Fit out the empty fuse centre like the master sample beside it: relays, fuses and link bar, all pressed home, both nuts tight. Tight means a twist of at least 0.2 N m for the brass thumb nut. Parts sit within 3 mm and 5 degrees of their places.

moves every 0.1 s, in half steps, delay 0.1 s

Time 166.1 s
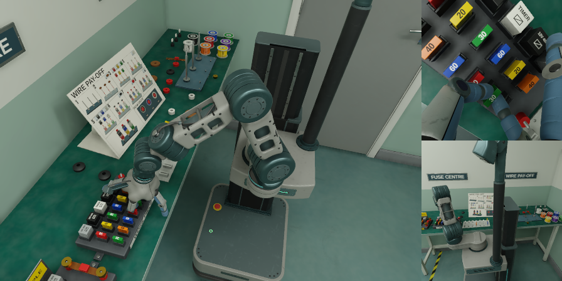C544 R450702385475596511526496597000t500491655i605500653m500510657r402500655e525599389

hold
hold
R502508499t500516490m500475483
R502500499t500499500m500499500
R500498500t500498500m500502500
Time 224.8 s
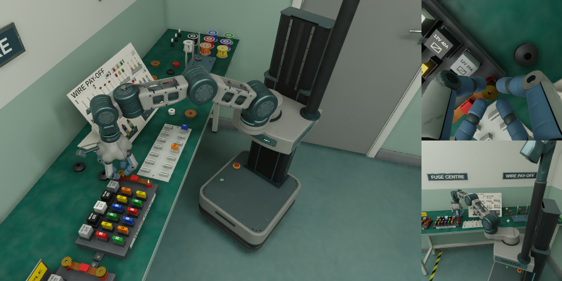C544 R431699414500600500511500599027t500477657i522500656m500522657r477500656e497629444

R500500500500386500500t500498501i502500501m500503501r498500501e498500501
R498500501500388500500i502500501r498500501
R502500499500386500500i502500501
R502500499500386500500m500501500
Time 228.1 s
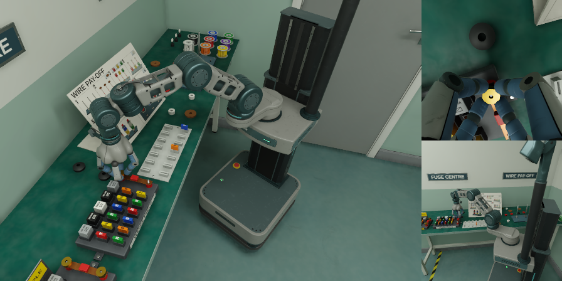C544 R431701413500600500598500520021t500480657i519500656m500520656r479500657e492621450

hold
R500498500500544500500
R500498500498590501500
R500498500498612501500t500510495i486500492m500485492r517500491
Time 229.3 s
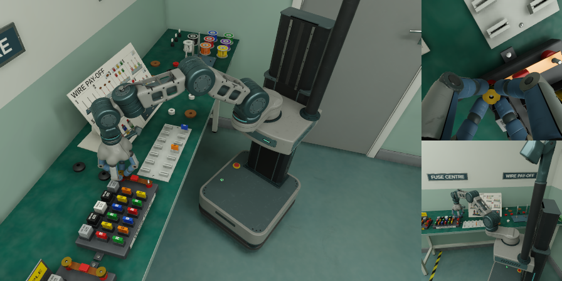C544 R432701413500600500492500400020t500481656i518500656m500519656r480500656e494623447

R498498501500614500500
R500498503500614500500
R500498503500614500500
R500498503500614500500
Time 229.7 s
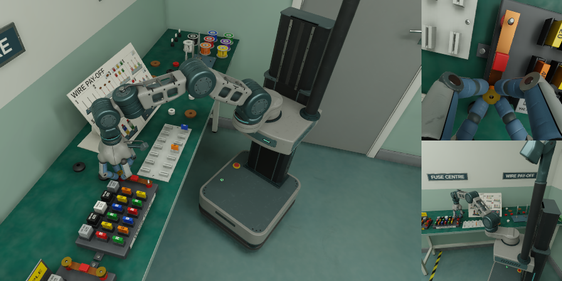C544 R431701413500600500421500438020t500481656i518500656m500519656r480500656e495624446

R500498503500614500500e504512492
R500498503500614500500
R500498503500612500500
R500498503499612498500
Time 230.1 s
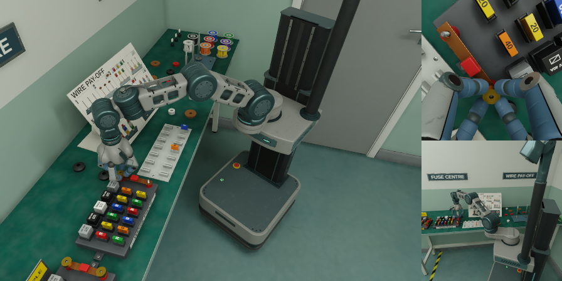C544 R431701413500600500401500515020t500481656i519500656m500519656r480500656e496626444

R501498504500614500500
R501498504500614500500
R501498504500614500500
R501498504500614500500e505512496
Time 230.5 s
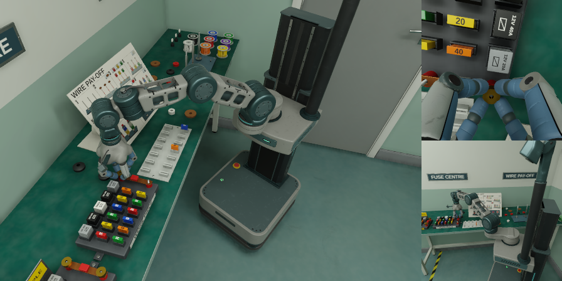C544 R431701413500600500444500583020t500481656i519500656m500519656r480500656e496628444

R501498502500614500500
R501498502500614500500
R501498502500612500500
R501498502500614500500
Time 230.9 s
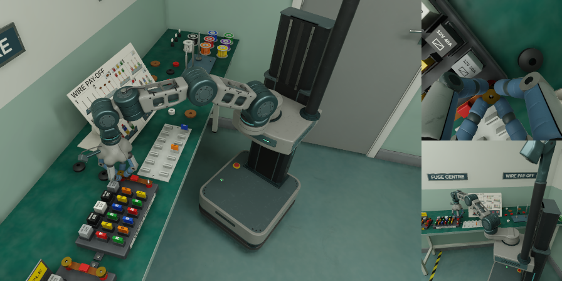C544 R431701413500600500522500598020t500481656i518500656m500519656r480500656e497630443

R501498502500606500500t500511495i485500492m500484492r517500491
R501496502500568500500t500504499i495500498m500495498r506500498
R501494502500518500500t500499500i501500500m500501500r499500500
R501488502500458500500t500498500i503500500m500503500r498500500
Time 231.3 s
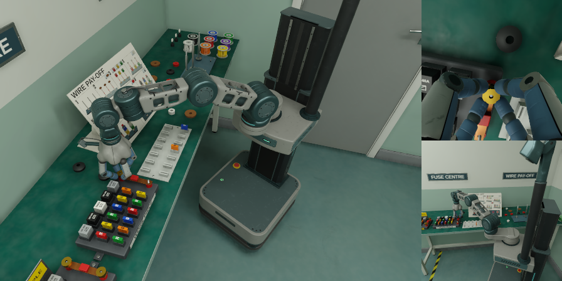C544 R431701413500600500574500568021t500480657i519500656m500520656r479500657e497631443

R501486502500414500500t500498499e501494502
R500490500500392500500e501496502
R502498499500386500500
R500500500500386500500t500498501i502500501m500502501r498500501
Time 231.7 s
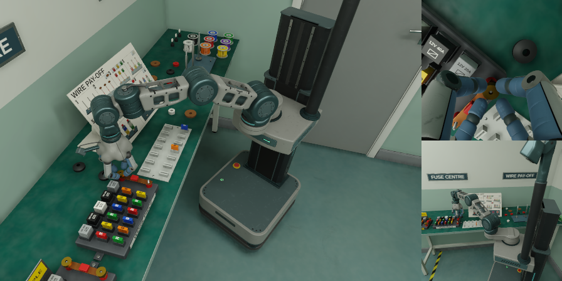C544 R431699413500600500522500598026t500478656i522500656m500522656r478500657e497630443

R500500500500386500500t500498501i503500501m500502501
R500500500500386500500t500498501m500502501r498500501
R500500500500388500500m500502501r498500500
R500498500500388500500i502500501
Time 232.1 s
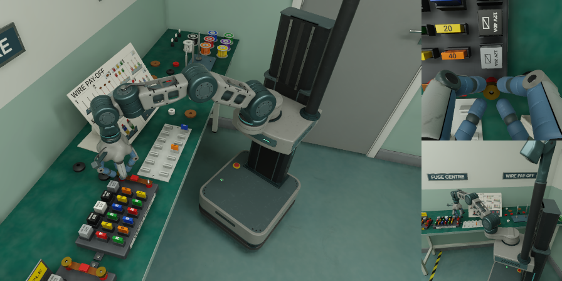C544 R431699413500600500443500582029t500476657i524500657m500524657r476500657e496628444

R500500500500386500500t500499500r499500500e498498501
R500500500500386500500
R500500500500388500500
R498500501500388500500
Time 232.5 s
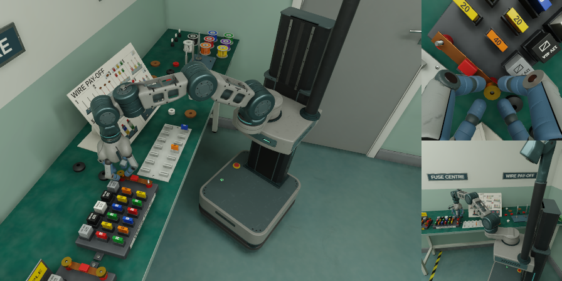C544 R432699413500600500401500514031t500475657i525500657m500525658r475500657e496626445

R500500500500386500500
R502500499500386500500
R500500500500388500500
R498500501500388500500
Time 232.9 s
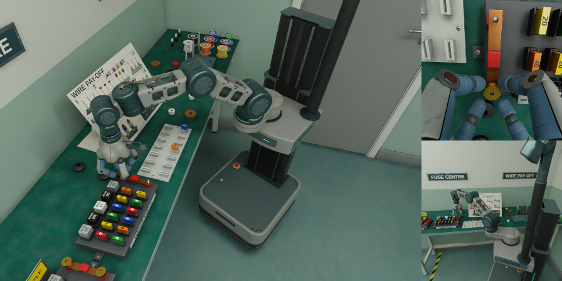C544 R431699413500600500422500437031t500475657i525500657m500525658r475500657e495624446

R500500500500386500500
R502500499501386502500
R500498500501388502500e500496500
R501498502500388500500
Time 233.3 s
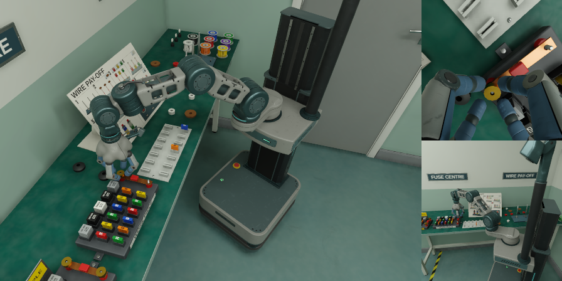C544 R431699413500600500493500400031t500475657i525500657m500525658r475500657e494622447

R500500500500388500500
R500500500500386500500
R502502499500394500500
R500508500500432500500
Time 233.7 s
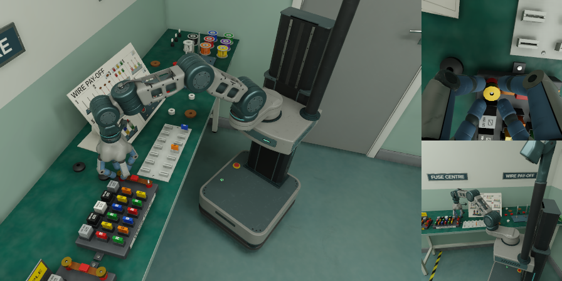C544 R431699413500600500567500426031t500475657i525500657m500525658r475500657e493621448

R498512501t500504500i495500500m500495500r505500500
R500510500
Rt500504500i495500500m500495500r505500500
Rt500499500i499500499m500498499r501500499
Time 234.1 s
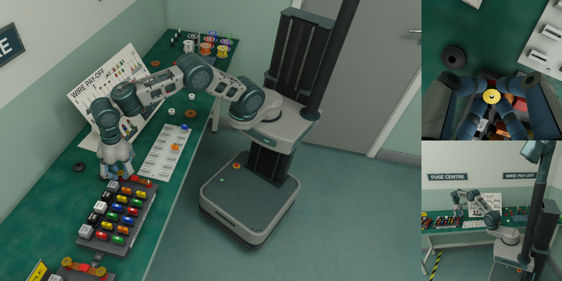C544 R431701413500600500581500441025t500478657i522500658m500522658r478500658e493622449

Rt500503498i493500496m500492496r507500496
Rt500508496i486500493m500484492r515500493
Rt500514493i478500488m500477487r523500488
Rt500509496i485500492m500483491r517500492
hold
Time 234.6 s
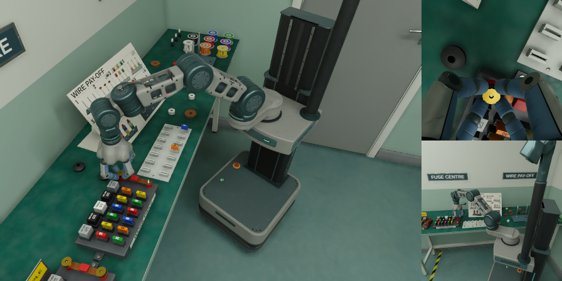C544 R431701413500600500581500441020t500480656i519500656m500519657r480500657e493622449

hold
R498500501500544500500
R498500501500590500500
R498498501500612500500i484500492m500482491r517500491
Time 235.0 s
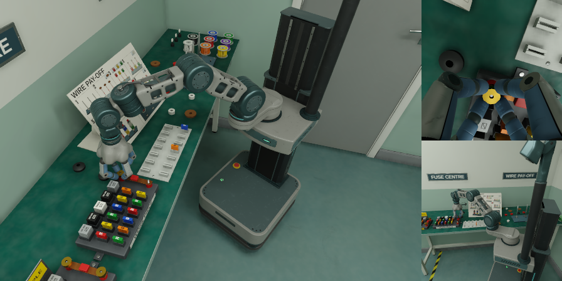C544 R431701413500600500567500426020t500481656i519500656m500519657r480500657e493622448

R498498501500614500500t500510495i481500490m500480489r520500489e508510488
R498500501500614500500t500512494i479500488m500478487r522500487
R498500501500614500500i478500487m500477486r523500487
R500498503500614500500m500477487
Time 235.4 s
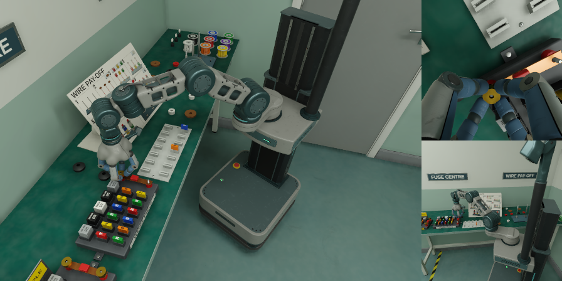C544 R431701413500600500491500400019t500481655i519500656m500519656r481500656e494623447

R500498503500614500500
R500498503500614500500
R500498503500614500500
R500498503500614500500
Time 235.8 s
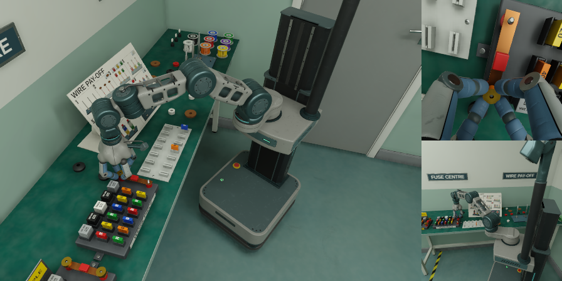C544 R431701413500600500421500438019t500481655i519500656m500519656r481500656e495624446

R500498503500614500500e504516492
R500498503500614500500
R500498503500616500500
R500498503499616498500
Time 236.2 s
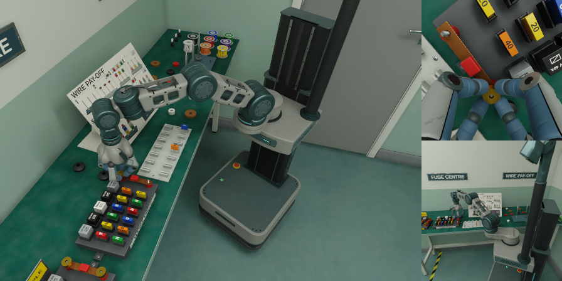C544 R431701413499600500401499516019t500481655i519500656m500519656r481500656e496627444

R500498503499614498500
R500498503500614500500
R500498503500614500500
R500498503500614500500
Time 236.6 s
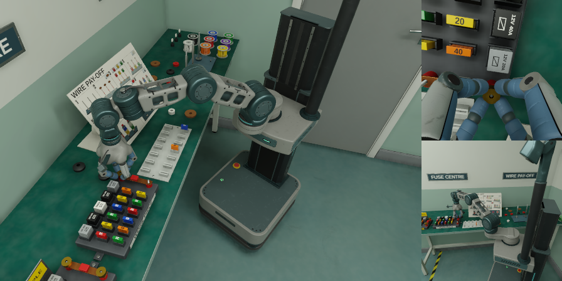C544 R431702413500600500444500583019t500481656i519500656m500519656r481500656e496628444

R500500503500610500500e507514497
R500500500500486500500e500500500
Rt500514493m500479488
Rm500481489
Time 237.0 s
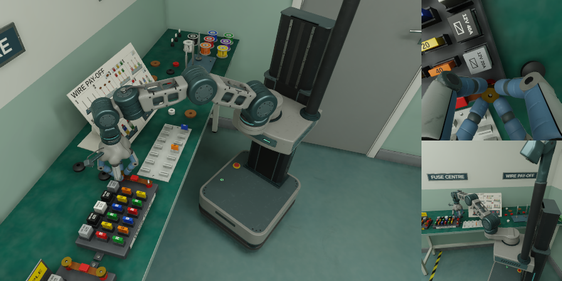C544 R431702414500600500469500595020t500479656i519500656m500517656r481500656e496629444

hold
hold
R502500499500514500500
R503500497500528500500t500516492i476500486m500479487r525500485
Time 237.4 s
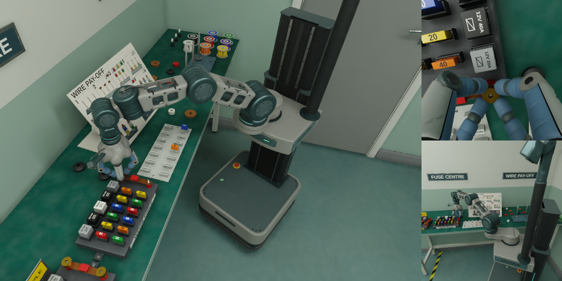C544 R431702414500600500467500594019t500479656i519500656m500517656r481500656e496629444

R503500497500534500500m500478487
R503500497500536500500
R503500497500536500500
R502500496500534500500
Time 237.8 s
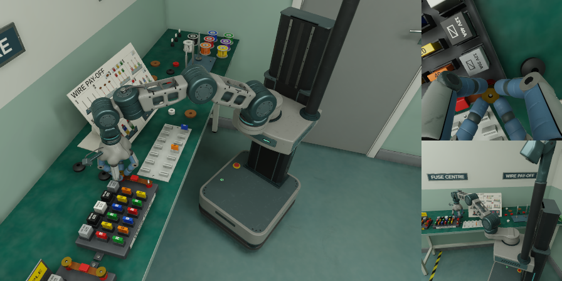C544 R431702414500600500491500600020t500479656i519500656m500517656r481500656e496629444

R502500496500524500500
hold
Ri475499485r525499485
hold
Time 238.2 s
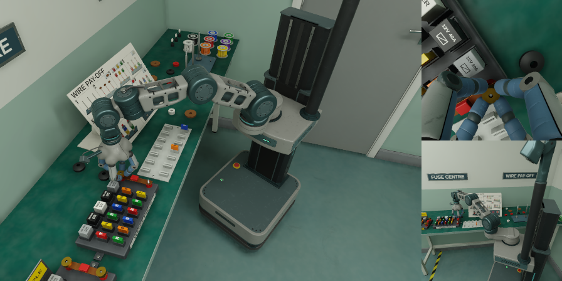C544 R431702414500600500504500600019t500479656i519500656m500518656r481500656e496629444

Ri475499485r525499485
R502500496500506500500t500517491i473499484m500476486r527499483
R502500496500516500500t500518491i473499483m500476485r528499483
R502500496500524500500i473498483r528498483
R502500499500528500500t500517491i473498483m501475485r528498483
R502500499500522500500i472498483m501474484r527498483
